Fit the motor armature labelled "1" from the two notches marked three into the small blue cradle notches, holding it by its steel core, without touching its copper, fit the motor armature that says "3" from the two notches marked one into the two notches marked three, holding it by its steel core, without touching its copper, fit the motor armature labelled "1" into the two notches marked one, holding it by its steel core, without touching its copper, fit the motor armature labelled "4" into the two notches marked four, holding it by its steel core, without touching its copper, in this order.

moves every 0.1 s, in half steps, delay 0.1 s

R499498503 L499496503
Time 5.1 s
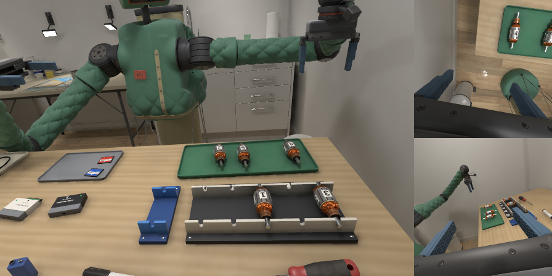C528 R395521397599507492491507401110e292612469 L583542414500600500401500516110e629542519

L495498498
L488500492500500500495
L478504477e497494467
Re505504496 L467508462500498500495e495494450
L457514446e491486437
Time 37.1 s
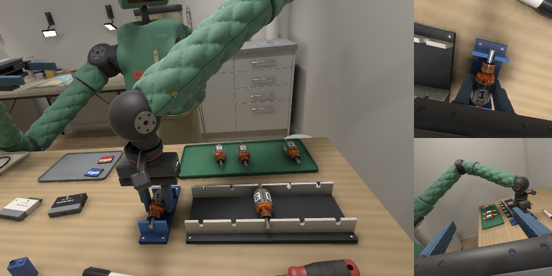C528 R395521397599507492491507401110e292612469 L470587340500600501400500507034e555480421

L543438500
L572452497500498500500e543510521
L593474495
L605490494
L608496495
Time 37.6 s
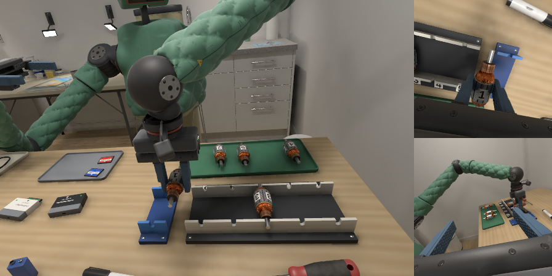C528 R394521398599507491491507401110e292612469 L487576339500600501400500506034e569480431

L604496495
L606494496
L604492495
L608494495502500499500
L605496494
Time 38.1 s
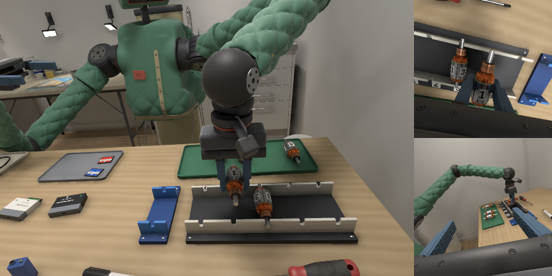C528 R395521397599507492491507401110e292612469 L516576337500600501400500506034e584485441

L607494493e535532518
L606494496
L606498496
L600504496
L578522496
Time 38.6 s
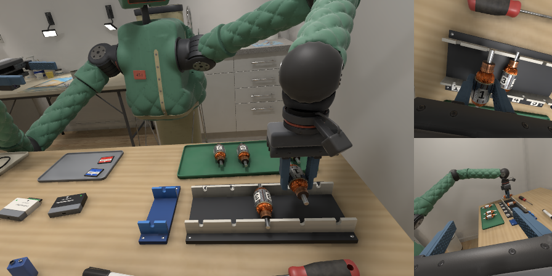C528 R395521397599507492491507401110e292612469 L546577335499600502400499506034e595492450

L551536499
L523534499
L509522501
L501506502
hold
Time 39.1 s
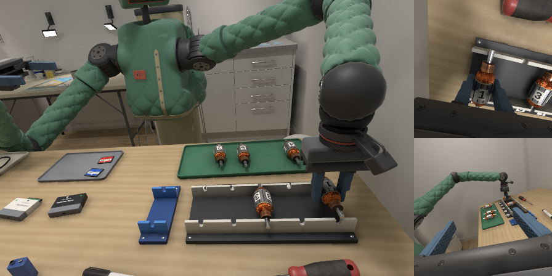C528 R395521397599507492491507401110e292612469 L556585334500600502400500506034e597496450

L497494503
hold
L499494503
hold
L497492503
L494492502
hold
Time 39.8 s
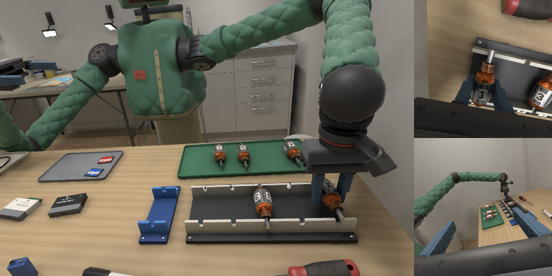C528 R395521397599507492491507401110e292612469 L556586334500600502400500506034e597496450

hold
hold
L501498502502500499500
L501504502
L501510502
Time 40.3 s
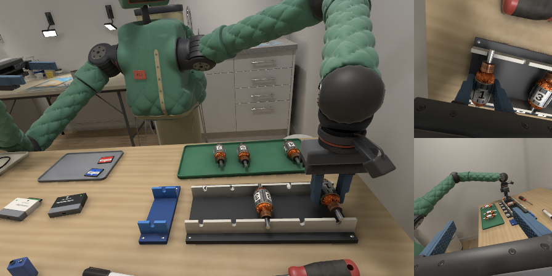C528 R395521397599507492491507401110e292612469 L556587334500600503400500506034e596496449

L501512502
L499510503
L499506503500498500500
L499500503
hold
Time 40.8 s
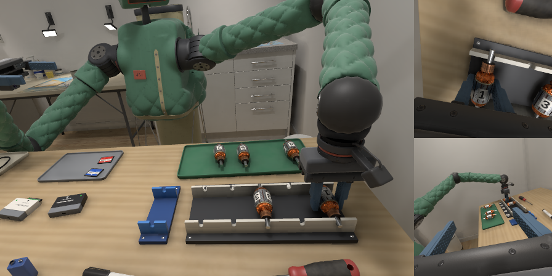C528 R395521397599507492491507401110e292612469 L556590334500600502400500506034e596497448

L500496504502500499500
hold
L499498503502500499518
hold
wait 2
L499494503
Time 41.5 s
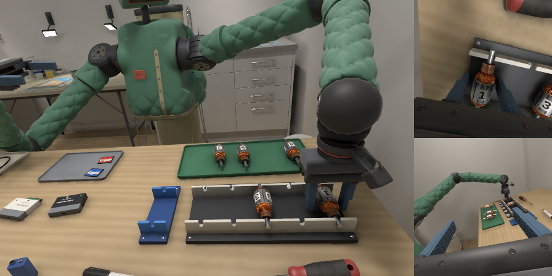C528 R395521397599507492491507401110e292612469 L556590334500600503400500506052e596497448

L500486504
L500476504
L499456503
L498440505
L498434520
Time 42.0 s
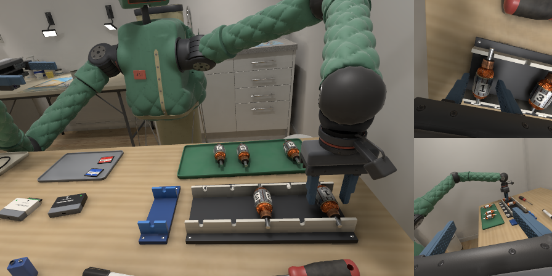C528 R395521397599507492491507401110e292612469 L556582334500600503400500506052e596495450

L500442541500498500500e517496526
L500458569
L500476591498496501503
L499490600
L499498600500496500504
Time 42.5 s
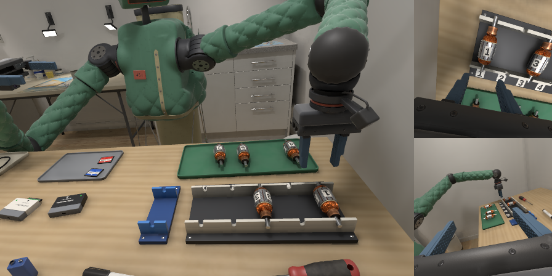C528 R395521398599507491491507401110e292612469 L556574353500600501400500504055e608498467

L500500601e547550563
L500500601500498500500e545560564
L499502600500496500500e543572564
L499506598
L500516580502498499500
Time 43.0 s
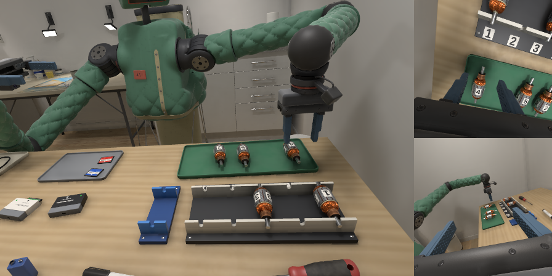C528 R395521398599507492491507401110e292612469 L556575379500600500400500501056e622518487

L499526561502498499503
L499526535
L499520518
L499508507500500500500
hold
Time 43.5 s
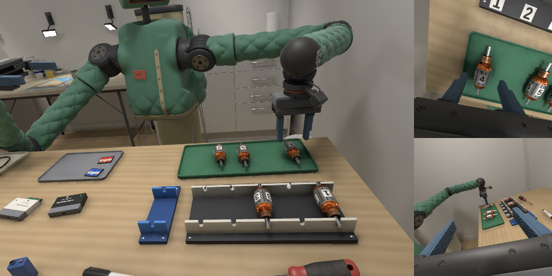C528 R395521397599507492491507401110e292612469 L555581388500600501400500500059e624529493

hold
hold
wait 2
L499502503
L499512503
L499526503498500501500
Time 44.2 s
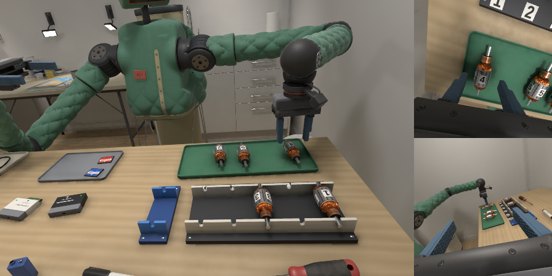C528 R395521397599507492491507401110e292612469 L556582388500600501400500500059e625530494

L499536503
L501534502
L498526501
L499520503499500498500
L499514503
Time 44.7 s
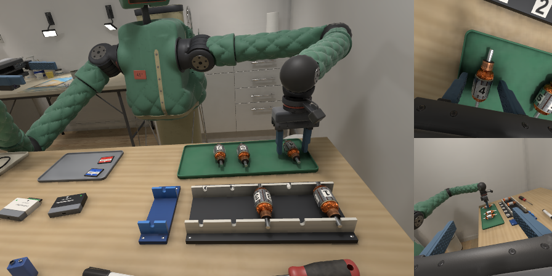C528 R395521397599507492491507401110e292612469 L556591388500600500400500500059e625531494

hold
hold
L500496504500500500460
L499496503500500500460
L499496503500500500460
